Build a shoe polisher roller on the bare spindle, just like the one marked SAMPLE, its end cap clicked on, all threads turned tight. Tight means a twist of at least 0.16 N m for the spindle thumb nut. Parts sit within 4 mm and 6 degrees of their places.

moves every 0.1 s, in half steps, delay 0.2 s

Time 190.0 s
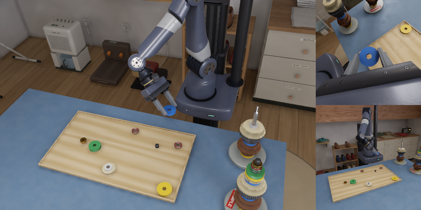C543 R506708465554572455436500423052e526614527

R605446475500496498500
R603446476500494498500
R603446476
R605446475498496498500
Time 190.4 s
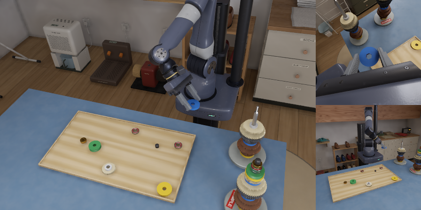C543 R529696459555572457439500421052e543612538

R605446475500494498500
R605444473500494498500
R593450477
R572462483498496498500
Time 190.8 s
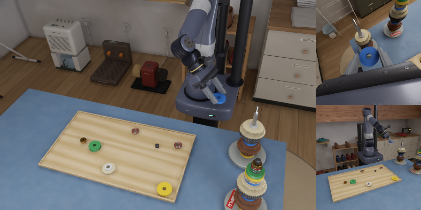C543 R552684454557572460442500418052e547614551

R547474488
hold
R502498498500500498500
hold
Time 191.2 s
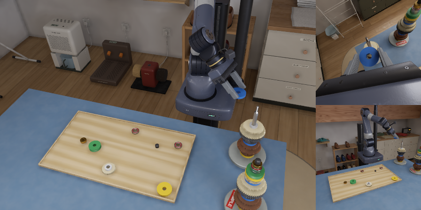C543 R566677451558571460444499417052e544614555

hold
R525504481
R552506462502500498500
R565510454
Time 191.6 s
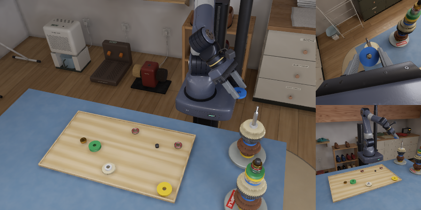C543 R567677450558571460444499417052e544614555

R562516459
R542532472
R520546484
R507554495
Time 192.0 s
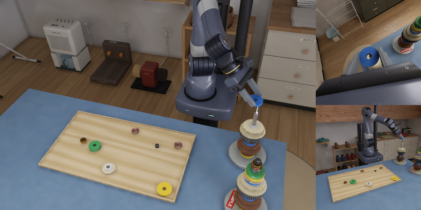C543 R580680441558571461444500417052e540613545

R502558500
R498562500
R498568500
R498570500
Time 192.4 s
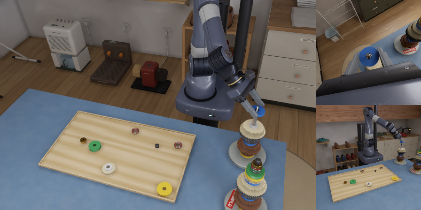C543 R582691440559571461444500417052e541612539

R498562500
R498544500
R498524500
hold
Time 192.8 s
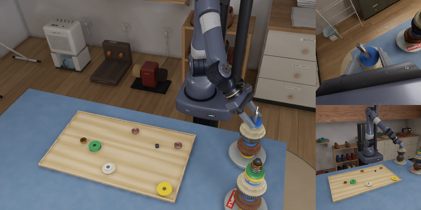C543 R582705440559571461444501417052e541613530

hold
R500506500500502500513
hold
R500506500500500500500
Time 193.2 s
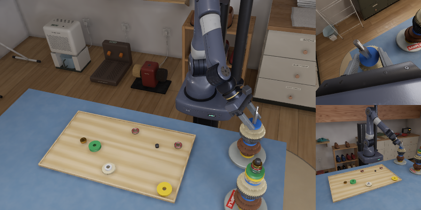C543 R582706440559571460444500417052e541613528

hold
R495498505
R473476519
R445454532
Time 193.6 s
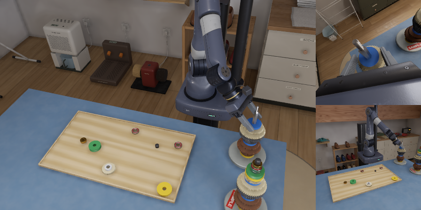C543 R582707440559571460444500417065e542613528

R417454537
R398468530500500502503
R386500510500502502500
R381530491
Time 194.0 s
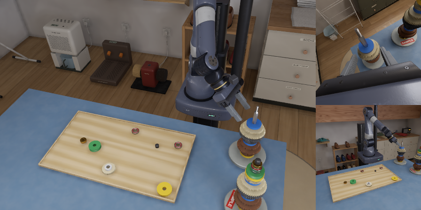C543 R568698446559570460444500417066e541612539

R378544479502502500500
R378546479
R377546481500502502500
R377546481500504502500
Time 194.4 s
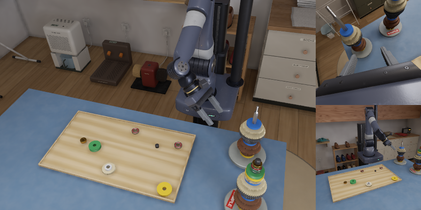C543 R542703444558570459442501418068e539612532

R379546481
R377546481500504502500
R377544481
R377544481500502500500
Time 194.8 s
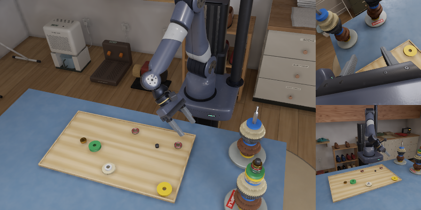C543 R516712440557570458441500419068e525616516

R378546479500502500500
R378546479500504502500
R381544481
R379544483500504500500
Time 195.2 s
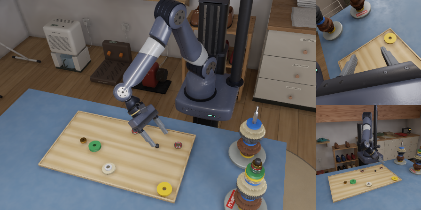C543 R489721436557570457440501420068e507625505

R379544483
R379542481
R381542481500504502500
R385542482
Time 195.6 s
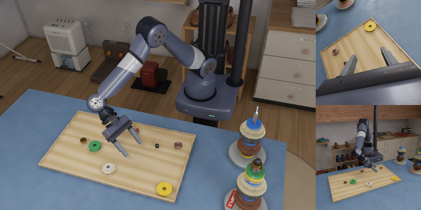C543 R463730432556570456438501422068e488639498

R404536485
R427528489498502500500
R462514493
R489506498
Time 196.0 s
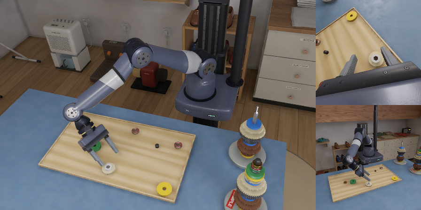C543 R440738428555571456437501422068e473659494

R502500500500502502500
R502502502
hold
hold
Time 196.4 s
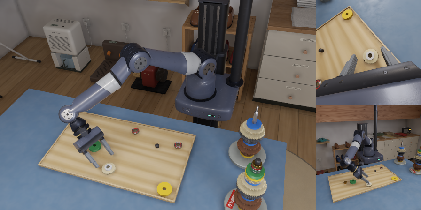C543 R437739428555571455436500423068e470664494

hold
R502498502
hold
hold
R502500502
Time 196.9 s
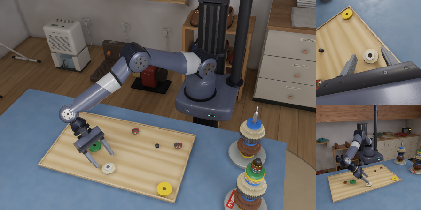C543 R437739428554571455436500423068e471663494

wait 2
R509524496
R517546491
R515552491
R508546497
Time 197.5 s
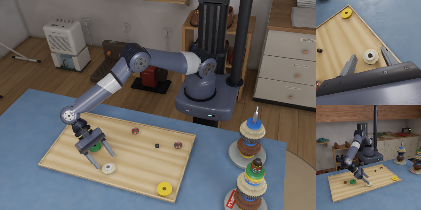C543 R438743427554571455436500423068e471664494

R504532499
R502520502
hold
R500504502
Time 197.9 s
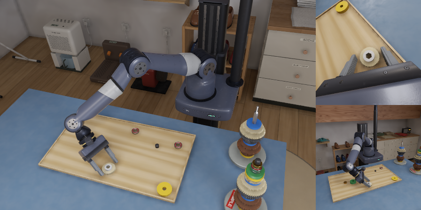C543 R439751426555571455436500423068e470668492

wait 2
R500504502498500502460
R500504502498500502460
R500504500500500502460
R500504498500500500460
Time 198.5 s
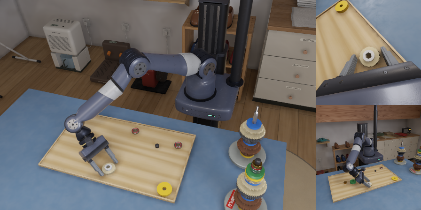C543 R439751426555570455436500423065e469668492

R500504500500500500490
R500504500500500502490
R502484500500500502490
R504446501
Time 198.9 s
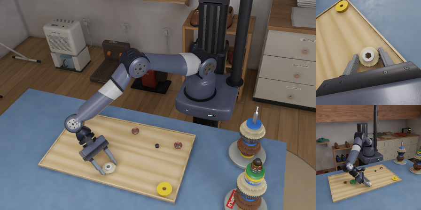C543 R439751426555570454436500423056e469668492

R530418507
R568418516
R597430521500502500500
R608442525
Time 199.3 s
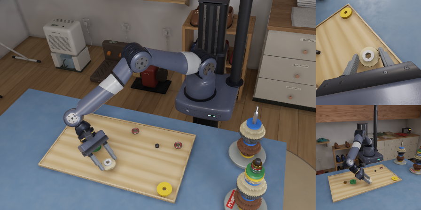C543 R441741426554571454436500423056e473660493

R610446527500502498500
R614446526500502498500
R614448526500502498500
R612448527500502500500
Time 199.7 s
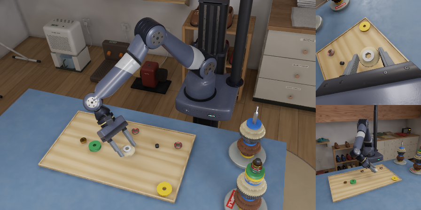C543 R464727431553571453434499425056e489638499

R612448525500502500500
R612448525
R614446526500502498500
R610446525500504498500
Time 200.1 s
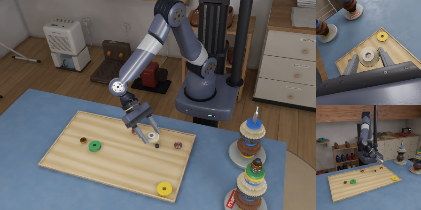C543 R489715437552571452433499426056e509623509

R612446525
R612448525500502500500
R612448525
R610448525500502498500
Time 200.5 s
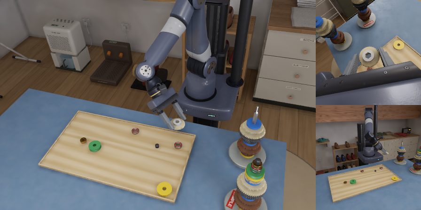C543 R513703442551571451431499428056e529614523

R612446525
R610448525500502498500
R610448525500502498500
R612446525500502498500
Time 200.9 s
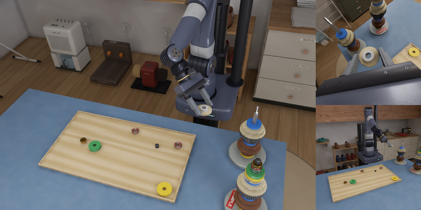C543 R538691447550571450430499429056e545613543

R597452521500502498500
R578460517500502498500
R550474509
R521488502500500498500
